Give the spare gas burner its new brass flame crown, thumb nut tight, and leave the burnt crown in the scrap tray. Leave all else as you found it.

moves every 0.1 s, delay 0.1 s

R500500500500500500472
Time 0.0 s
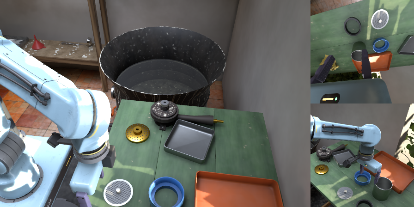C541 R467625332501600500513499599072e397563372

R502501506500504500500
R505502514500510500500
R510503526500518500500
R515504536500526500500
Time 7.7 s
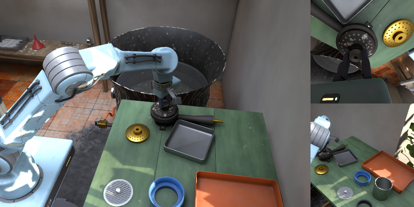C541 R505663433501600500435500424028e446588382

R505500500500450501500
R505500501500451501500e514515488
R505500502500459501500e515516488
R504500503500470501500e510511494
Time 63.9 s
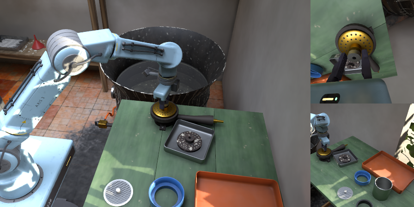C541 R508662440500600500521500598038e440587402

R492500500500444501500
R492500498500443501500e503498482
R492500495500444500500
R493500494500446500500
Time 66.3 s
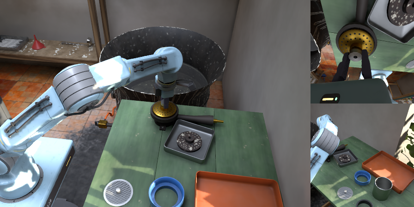C541 R508662432500600500525500403029e452595375

hold
hold
R498500501500518500500
R496500501500536500500
R494500501500545499500
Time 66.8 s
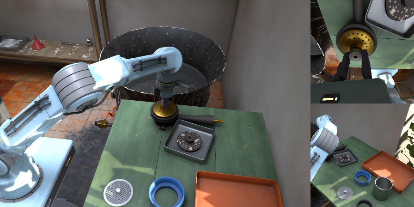C541 R507662432500600500507500400029e452595375

R494500502500549499500
R494500503500551500500
R495500504500551500500e494493508
R496500505500550500500e494494508
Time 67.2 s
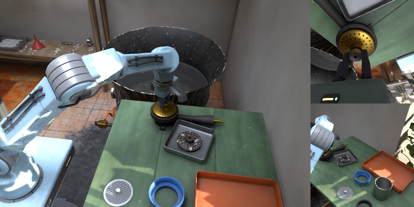C541 R504662433500600500431500427029e447590379

R497500505500550500500e494494510
R497500506500551500500e494495512
R499500506500552499500e494496513
R500500506500552500500
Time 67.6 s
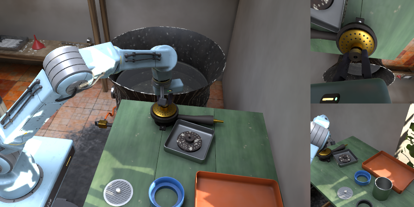C541 R504662436500600500401500486029e445588383

R501500506500552500500
R502500506499553500500
R503500505499554500500
R504501505499555499500
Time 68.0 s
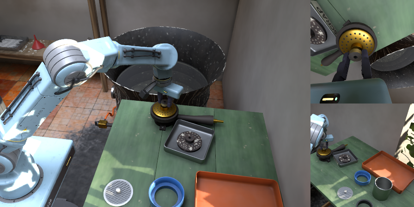C541 R504662438500600500421500561029e443587389

R504501503499555499500
R505500502500555500500
R505500501500556500500
R505501500499556500500e499501511
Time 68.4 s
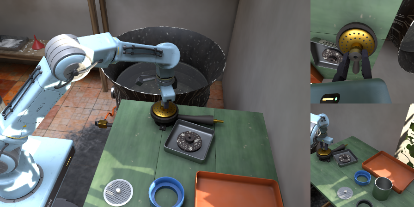C541 R507662440500600500503500600029e442587397

R504500499500555500500e499501509
R504500498500555500500e498501510
R503501497500555500500
R502500496500555500500
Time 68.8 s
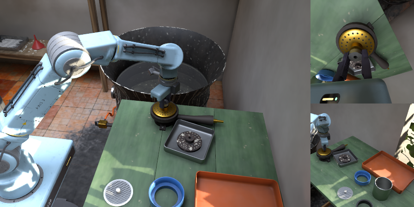C541 R510663438500600500569500573029e442588400

R501501495500555500500
R500500495500555500500
R499500495500555500500
R498500495500555499500
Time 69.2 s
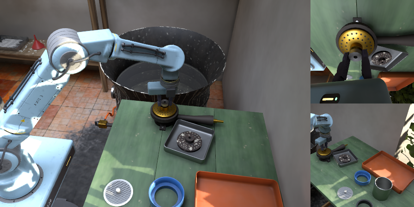C541 R511663436500600500600500498029e440587405

R496500496500555499500
R495500496500556499500
R495500497499555499500
R494500498499555500500e491498511
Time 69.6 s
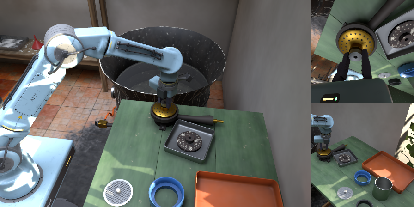C541 R509663433500600500565500424029e436586409

R493500499500554499500
R494500500500545499500
R496500501499531500500e492502518
R498500501499517500500e494503517
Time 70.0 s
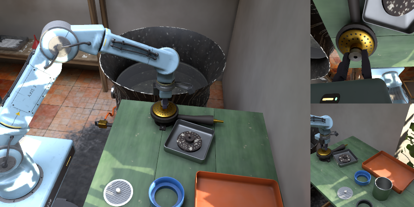C541 R507663433500600500495500400029e431586416

hold
hold
R500500501500499500510
R500500501500499500509
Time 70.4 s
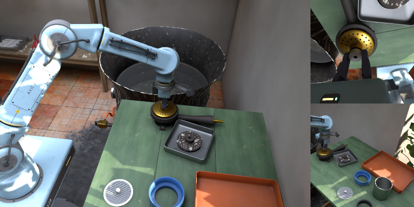C541 R507663433500600500489500401029e431586418

hold
hold
R500500501500498500500
R503500500500482500500
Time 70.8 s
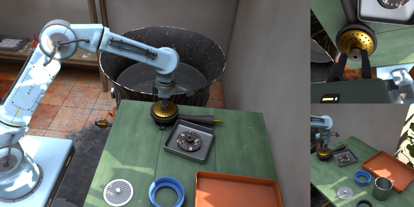C541 R507663433500600500490500401038e431586418

R506500499500462500500
R508500500500449501500
R508500502500445501500
R507501504500443500500
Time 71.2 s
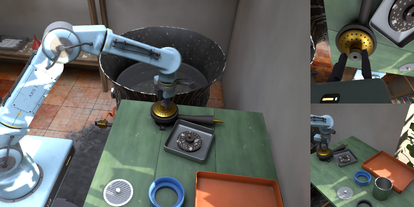C541 R509662433500600500546500411038e433586414

R506501506500443500500
R504500507500444501500
R503500508500444501500
R501500509500444501500
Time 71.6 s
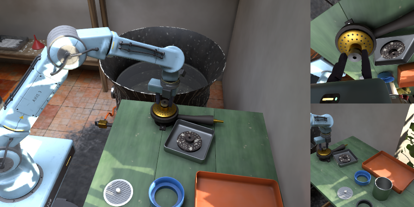C541 R511663436500600500599500487038e439588408

R499500509500443500500
R497500508500444500500
R495500507500444501500
R494500506500444501500
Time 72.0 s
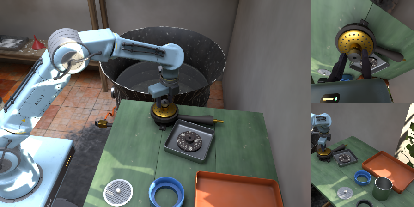C541 R510663439500600500581500559038e440588405

R493500505500443500500
R492499503500443500500
R491500502500443501500
R491500500500443501500
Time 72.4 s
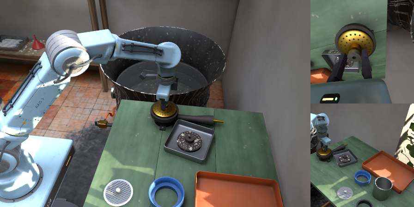C541 R507663441500600500508500600038e441587401

R491500498500444500500e502498483
R492500495500445500500
R494500494500445501500
R495500494500447501500
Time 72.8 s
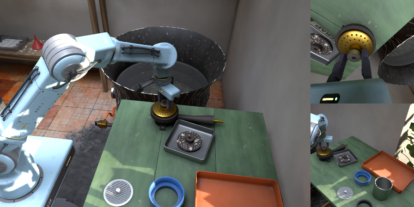C541 R504662439500600500423500564038e442586392

R496501493500447500500
R498500492501447500500
R499499492501448501500
R501500492500449500500
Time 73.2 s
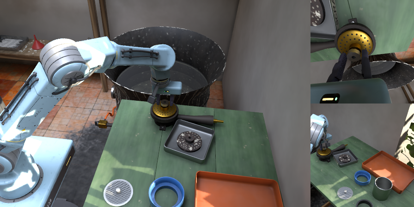C541 R502662436500600500400500499038e443586387

R503500492500449500500
R504500493500449500500
R505500494500450500500
R506500496500450501500
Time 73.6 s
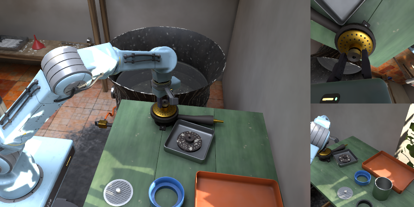C541 R504663433500600500429500430038e445588381

R507500497500451501500e511511488
R507501498500451500500e516516482
R506500500500460500500e517519482
R505501502500474500462e512515489
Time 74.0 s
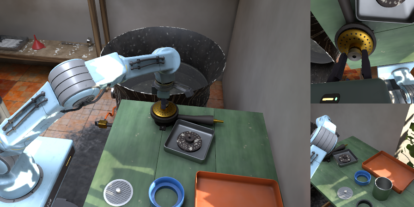C541 R506663432500600500494500400038e450593376

R502501503500487500500
hold
hold
hold
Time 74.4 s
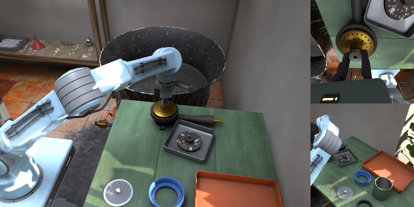C541 R507663432500600500511500401029e453597373

hold
hold
hold
R498500501500518500500
R495500501500536500500
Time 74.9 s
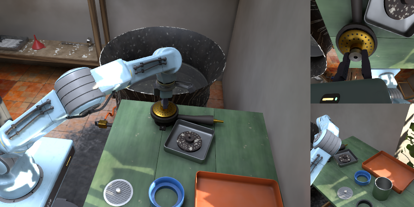C541 R507663432500600500500500400028e453596373

R494500502500544500500e489487511
R494500503500547500500e488486513
R495500504500549500500
R495500504500549500500
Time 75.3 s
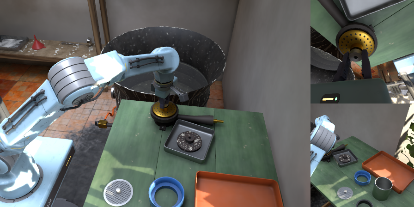C541 R505663433500600500443500418028e449592377

R496500505500549499500
R497500506500550499500
R498500506500551500500
R499500506500552500500
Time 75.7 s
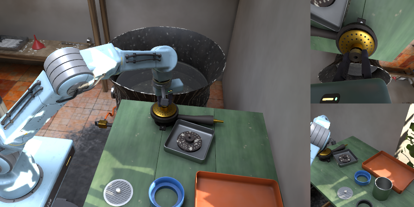C541 R504663435500600500402500479028e446589382

R500500506500552499500e496498512
R501500506500553499500
R502500506500553500500
R503500505500554500500
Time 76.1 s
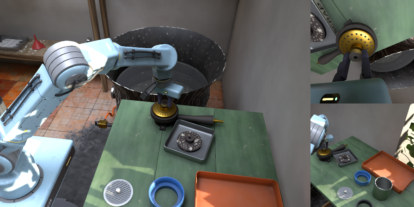C541 R504663438500600500417500555028e444588387

R504500504499554500500
R505500503499554500500
R505500502500554500500
R505500501500555500500
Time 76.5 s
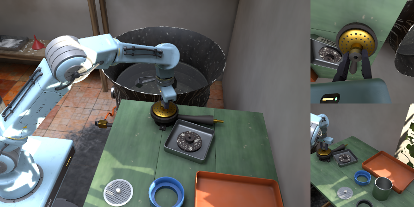C541 R507663439500600500482500598028e443587394

R505500499500556500500
R505500498500556500500e499501510
R504500497500558500500e499501509
R503500496500557500500e497500510
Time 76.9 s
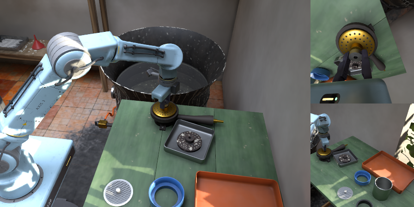C541 R509663439500600500562500578028e442588399

R502500495500557500500e496499510
R501500495500557500500e495498510
R500500495500557500500e494498510
R498500495500557500500e492497510
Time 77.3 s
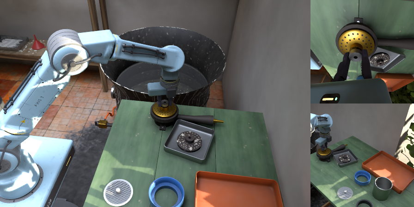C541 R511663436500600500600500504028e440588403

R497500495499557499500e491497511
R496500496499557499500
R495500496500557499500
R494500498500556499500
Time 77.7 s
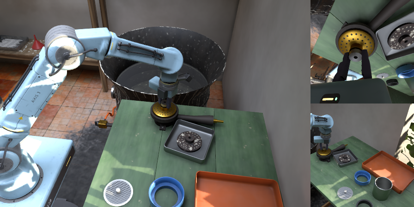C541 R509663433500600500560500420028e436586409

R493500499499555499500
R494500500499545500500
R496500500499533500500e490502520
R497500501499520500500e491503520
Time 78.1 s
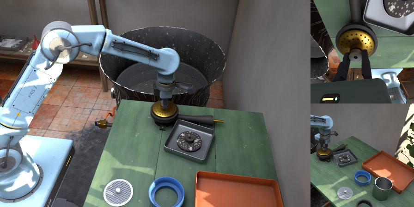C541 R507663433500600500502501400028e433585413

hold
hold
R500499500499499500510
hold
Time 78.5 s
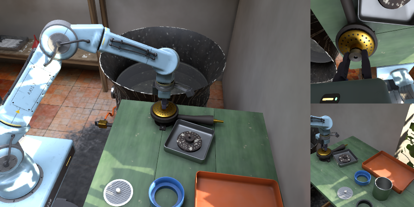C541 R507663433500600500489500401028e431586418

hold
R500501501500500500500
hold
R502500500500486500500
R505500499500466501500
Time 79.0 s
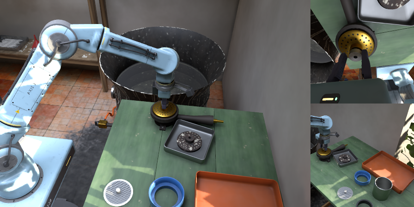C541 R507663433500600500490500401038e431586418

R508500499500452501500
R508500501500445500500
R507500504500443500500
R506500506500443501500
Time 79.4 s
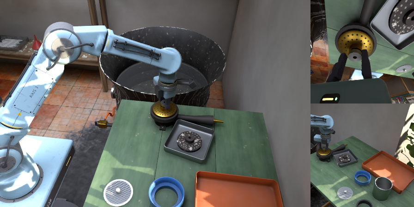C541 R509663433500600500551500414038e434586413

R505501507500444501500
R503501508500444501500
R501500508500443501500
R500500508500444501500
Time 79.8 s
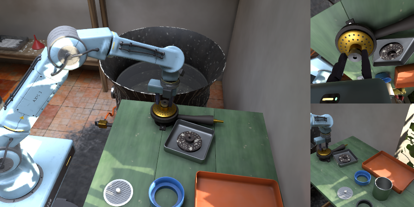C541 R511663436500600500599500483038e438588409

R498499508501444500500
R496500508501444500500
R494500507500444500500
R493500506500444501500
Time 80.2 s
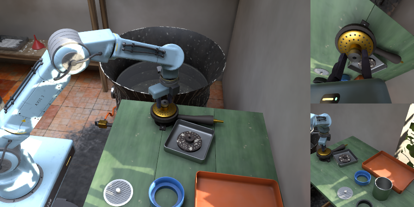C541 R510663439500600500577500563038e440588404

R492500503500444501500
R492500501500444500500
R491500500500444500500
R491500498500444500500
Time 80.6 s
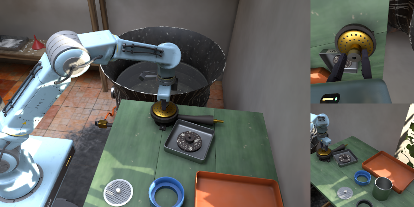C541 R507663440500600500492500600038e441587398

R492500496500445500500
R493500495500445500500e503499482
R495500494500445500500
R496500492500446501500
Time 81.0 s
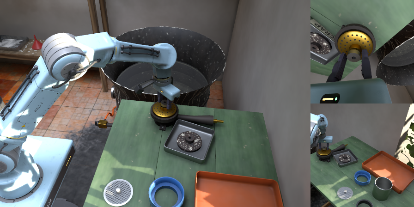C541 R504663439500600500428500569038e441586393

R497500493500448501500
R499500492500449500500
R501500492500449500500
R502500492500449500500
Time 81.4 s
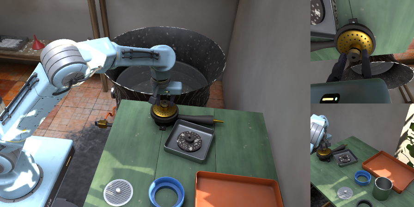C541 R502663436500600500400500496038e443586386

R504500493500450500500
R505500494500450500500
R506500495500451501500
R506500496500451501500e511511487
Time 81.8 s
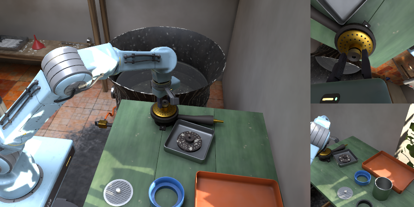C541 R504663432500600500438500421038e446589380

R506500498500456500500e514515483
R505501500500469500500e512512489
R504501502500482500462
hold
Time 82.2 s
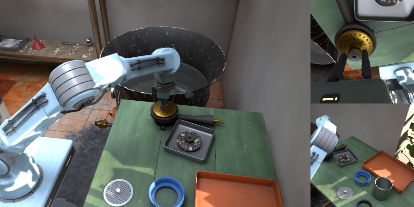C541 R506663432500600500487500401038e450593375

hold
hold
hold
hold
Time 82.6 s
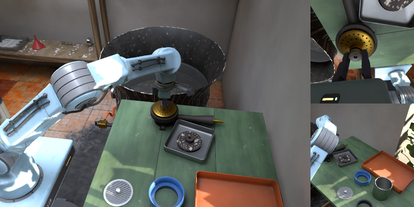C541 R507663432500600500493500400029e451594375

hold
hold
R498500501500517500500
R496500502500535500500
R495501503500544500500
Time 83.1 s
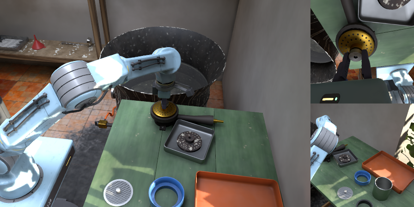C541 R506663432500600500483500402028e450593376

R495501503500547500500
R495501504500548500500
R496501505500550500500e494495509
R497500506500551499500e495496509
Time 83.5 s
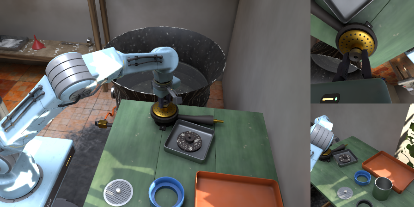C541 R504663434500600500418500443028e447589381

R498501506500551499500e494495511
R499501506500550499500
R500500506500552500500
R501500506500553500500
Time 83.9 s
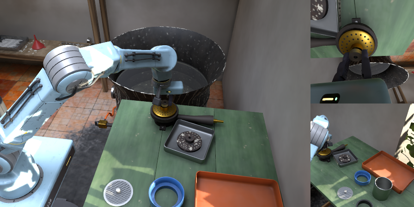C541 R504663436500600500400500507028e445588385

R502500506500553500500
R503500505499554500500
R504501504499554500500
R505501503500555500500
